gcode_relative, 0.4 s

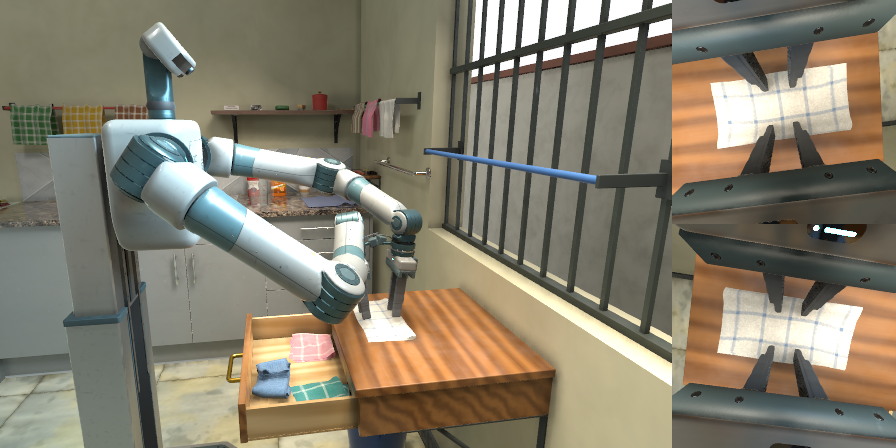R 557 -3 848, 17 0 -99, 0 -100 0, 36. L 644 -5 848, -11 0 -99, -1 100 0, 35. Base. Camera 302 -1116 1372, 15 96 -23, 99 -16 -1

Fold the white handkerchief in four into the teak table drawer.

T1 G91 G1 X0.1 Y0.0 Z-2.6
T2 G91 G1 X0.0 Y-0.3 Z-2.8
